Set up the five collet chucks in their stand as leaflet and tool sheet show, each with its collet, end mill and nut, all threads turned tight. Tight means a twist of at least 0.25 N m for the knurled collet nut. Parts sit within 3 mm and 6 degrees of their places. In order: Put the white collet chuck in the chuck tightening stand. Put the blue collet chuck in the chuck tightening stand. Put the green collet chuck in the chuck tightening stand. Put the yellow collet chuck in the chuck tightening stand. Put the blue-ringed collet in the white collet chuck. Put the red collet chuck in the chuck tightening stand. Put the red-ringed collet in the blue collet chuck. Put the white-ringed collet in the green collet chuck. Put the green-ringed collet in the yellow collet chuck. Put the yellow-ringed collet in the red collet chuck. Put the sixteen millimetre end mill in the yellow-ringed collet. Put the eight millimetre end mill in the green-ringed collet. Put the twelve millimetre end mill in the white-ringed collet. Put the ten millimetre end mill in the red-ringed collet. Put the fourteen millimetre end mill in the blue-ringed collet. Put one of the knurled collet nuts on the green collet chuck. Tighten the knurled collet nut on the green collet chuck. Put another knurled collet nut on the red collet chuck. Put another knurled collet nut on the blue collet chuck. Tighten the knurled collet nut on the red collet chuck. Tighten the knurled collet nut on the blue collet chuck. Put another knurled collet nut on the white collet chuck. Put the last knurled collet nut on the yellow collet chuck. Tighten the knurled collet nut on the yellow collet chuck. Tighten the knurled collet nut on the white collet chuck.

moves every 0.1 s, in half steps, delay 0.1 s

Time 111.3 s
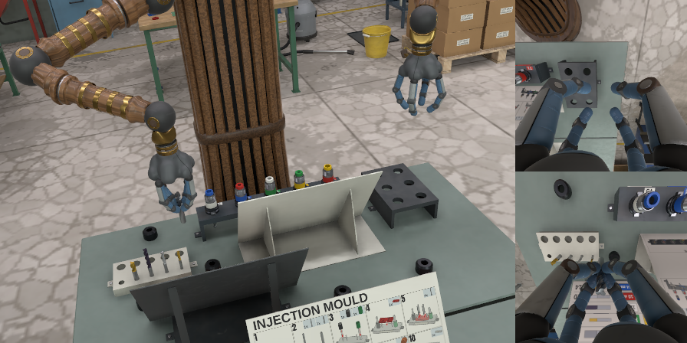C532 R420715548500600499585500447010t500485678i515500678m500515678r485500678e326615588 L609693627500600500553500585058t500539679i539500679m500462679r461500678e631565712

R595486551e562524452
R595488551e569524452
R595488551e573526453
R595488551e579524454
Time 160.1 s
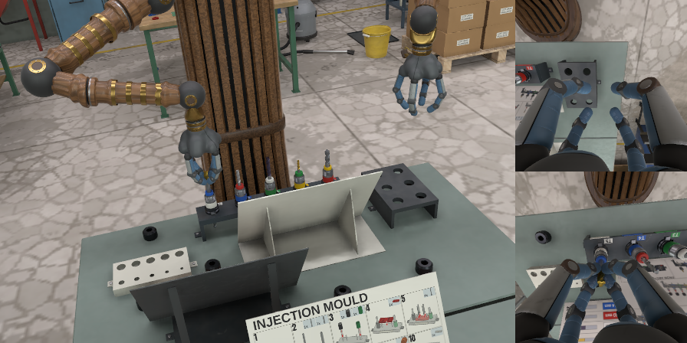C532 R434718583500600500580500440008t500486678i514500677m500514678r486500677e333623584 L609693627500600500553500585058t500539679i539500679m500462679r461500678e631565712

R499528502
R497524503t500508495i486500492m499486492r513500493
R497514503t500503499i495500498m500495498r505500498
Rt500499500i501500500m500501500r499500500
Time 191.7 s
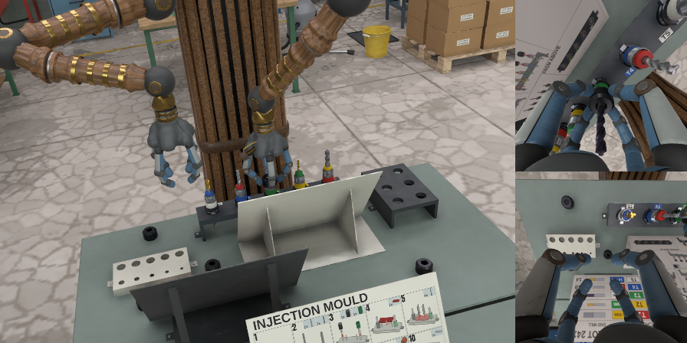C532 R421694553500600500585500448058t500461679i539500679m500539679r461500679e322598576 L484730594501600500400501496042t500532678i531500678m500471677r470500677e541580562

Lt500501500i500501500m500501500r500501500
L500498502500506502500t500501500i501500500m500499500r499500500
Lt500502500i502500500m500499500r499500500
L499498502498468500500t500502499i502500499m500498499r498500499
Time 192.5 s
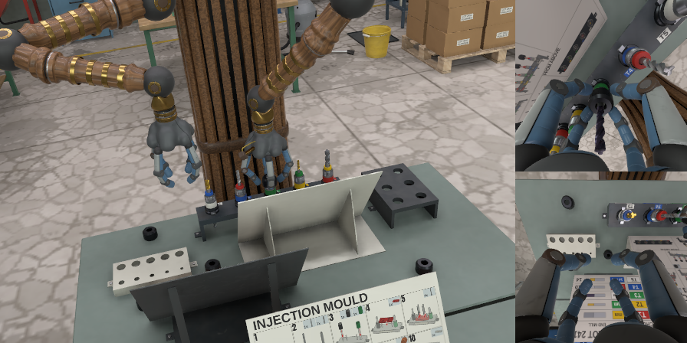C532 R421694553500600500585500448058t500461679i539500679m500539679r461500679e322598576 L483730594500600500402500479051t500536677i535500678m500466677r466500677e548584563

L502500501498392500500t500502501i503500501m500497501r497500501
L500500502498392500500m500497502e562570524
L501500504500392500500m500497501r497500501
L501500504500392500500t500501500r498500501
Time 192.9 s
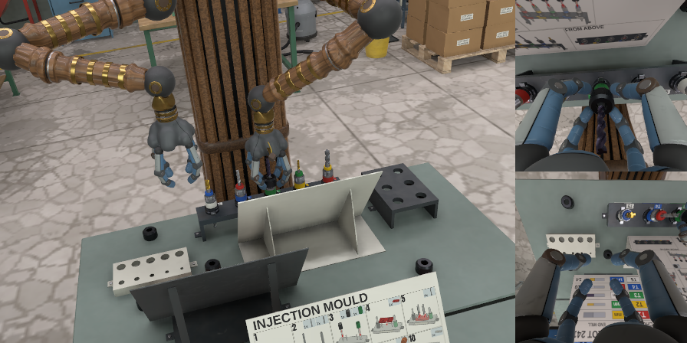C532 R421693553500600500585500448058t500461679i539500679m500539679r461500679e322598576 L484730594500600500450500414054t500537678i538500679m500463678r463500678e564600567

L501500504498392500500t500501500
L500500502498392500500
L500500502498392500500e541576541
L501500504498392500500
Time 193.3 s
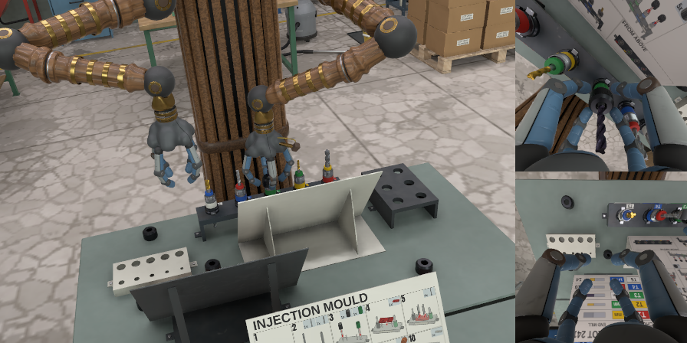C532 R421694553500600500585500448058t500461679i539500679m500539679r461500679e322598576 L483730594500600500530500405057t500538679i539500679m500462678r462500679e576617575

L501500504500392500500
L500500502500392500500
L502500501498392500500e522578554
L503500503498392500500
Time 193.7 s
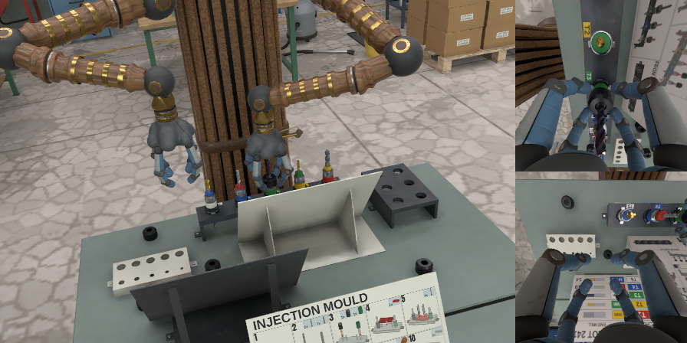C532 R421694553500600500585500448058t500461679i539500679m500539679r461500679e322598576 L483730594500600501591500458058t500539679i539500679m500462678r462500679e584635587

L503500503500392500500
L501500504500392500500
L501500504498392499500
L500500502498392499500e489580571
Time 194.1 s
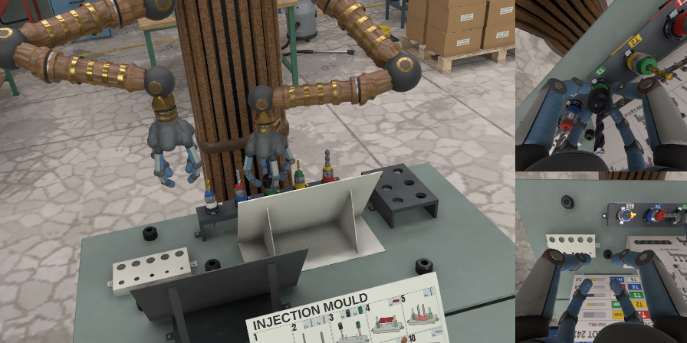C532 R421693553500600500585500448058t500461679i539500679m500539679r461500679e322598576 L484730594500600501592500538058t500539679i539500679m500462678r462500679e587653601

L500500502500392500500
L500500502498392500500
L503500503498392499500
L503500503500392498500e462572579
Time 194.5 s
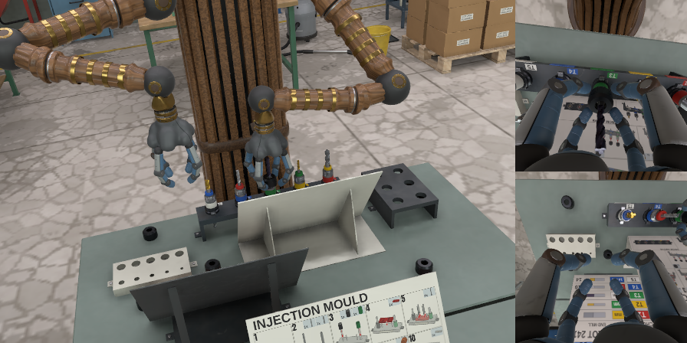C532 R421694553500600500585500448058t500461679i539500679m500539679r461500679e322598576 L483730594499600500534500594058t500539679i539500679m500462678r462500679e584671619

L501500504500392500500
L501500504498392499500
L501500504498394499500i499500500
L501500504498426499500t500496500i495500500m500504500r504500500e462532545
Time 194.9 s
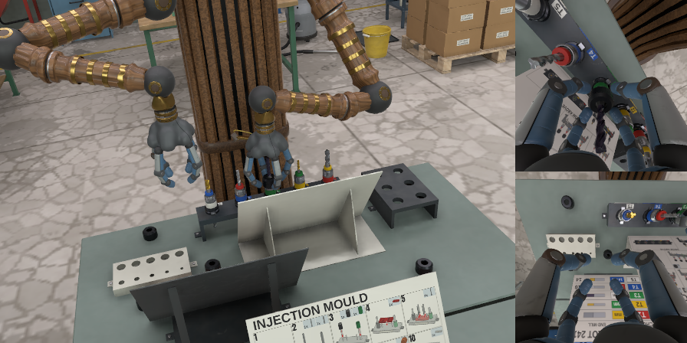C532 R421694553500600500585500448058t500461679i539500679m500539679r461500679e322598576 L484730594500600500454499589058t500539679i539500679m500462678r462500679e574687638

L500500502500470498500e493504504
L500500502t500496500i495500500m500504500r505500500e508490482
Lt500496500i495500500m500504500r505500500e515488478
L503500503498534500500t500496500m500504500r505500500
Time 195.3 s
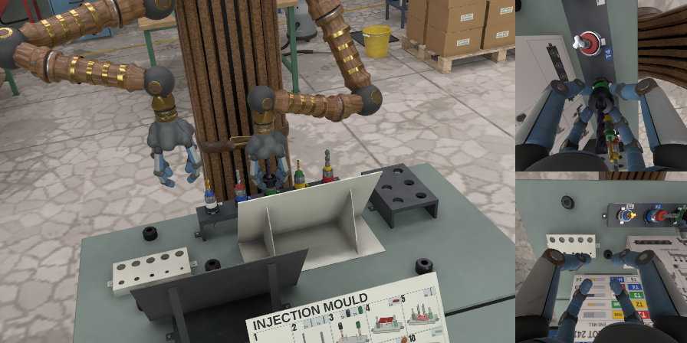C532 R421693553500600500585500448058t500461679i539500679m500539679r461500679e322598576 L483730594500600500427500568050t500535679i534500679m500465678r465500679e570690642

L501498504498578500500t500499500i498500499m500501500r501500500
L503498503500604500500t500495497i490501495m500507496r508500496
L502498501502610500500t500490495i482502491m500514493r515500493e549426407
L502500501502612500500t500487493i479502489m500518491r518500490
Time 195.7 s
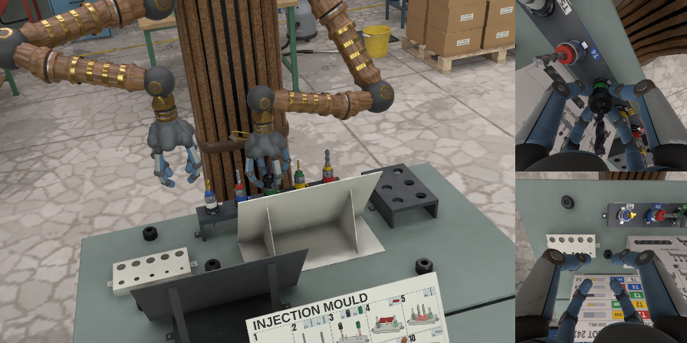C532 R421694553500600500585500448058t500461679i539500679m500539679r461500679e322598576 L483730594501600499466501594045t500533679i533499679m500468678r469500678e579681630

L502498501502612501500t500488494i479502490r517500491
L501496504502610501500m500516493r516500492
L503496503500610502500e519412417
L503496503500604500500t500489495
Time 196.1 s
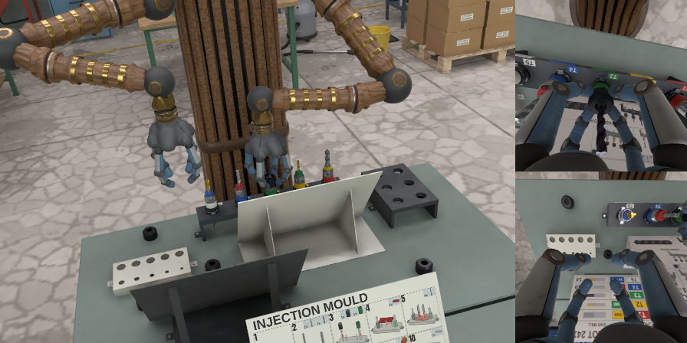C532 R421694553500600500585500448058t500461679i539500679m500539679r461500679e322598576 L483731594501600500547500588042t500531677i532499678m500470677r470500677e585664611

L503496503502594500500e504442450
L503496503502588500500
L503496503500596500500
L503496503500606500500
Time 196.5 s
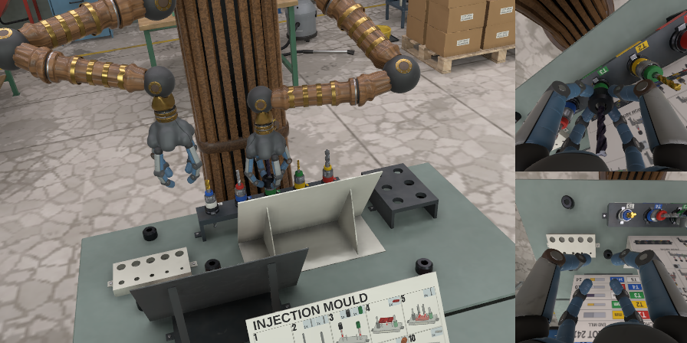C532 R421694553500600500585500448058t500461679i539500679m500539679r461500679e322598576 L483731594500600500594500535042t500531678i531499678m500470677r470500677e587650598

L503496503502610500500
L503496503502610500500
L502496501500610500500i480503491m502515493r517499492
L503496503500612498500e463412443
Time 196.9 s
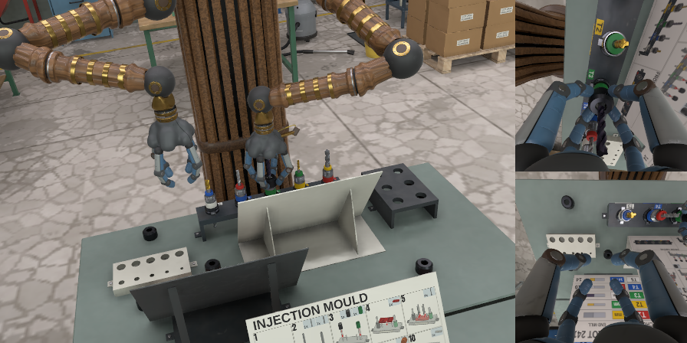C532 R421694553500600500585500448058t500461679i539500679m500539679r461500679e322598576 L483731594500600500590500457042t500531678i531499678m499470677r470500677e583633585

L503496503500612498500
L502496501500610500500
L504496501500610500500e453414458
L504496501500610500500
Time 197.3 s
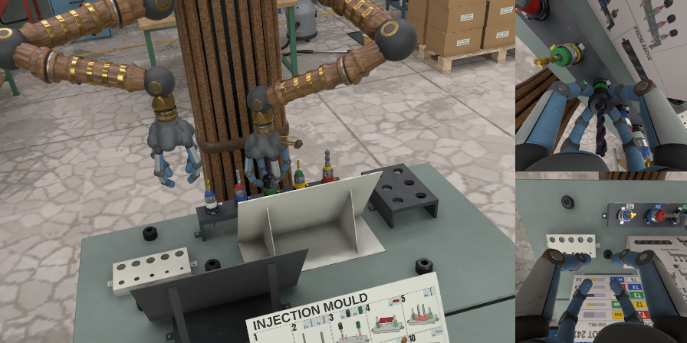C532 R421694553500600500585500448058t500461679i539500679m500539679r461500679e322598576 L483731594500600500529500404042t500531678i531500678m500470677r470500677e575615574

L502496501500610498500
L502496501500610498500
L502496501500612500500
L502496501500612500500
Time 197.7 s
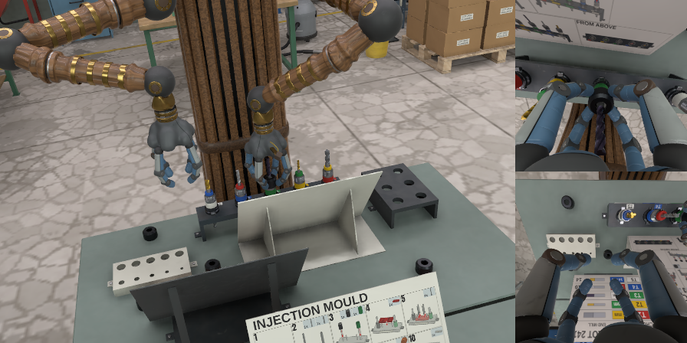C532 R421694553500600500585500448058t500461679i539500679m500539679r461500679e322598576 L483731594500600500449500414042t500531678i531500678m500470677r470500677e562599566

L502496501500610500500e417420481
L502496501500608500500
L500496502500604500500
L500496502500596500500t500490496i482502492m500513495r514500494e437452497
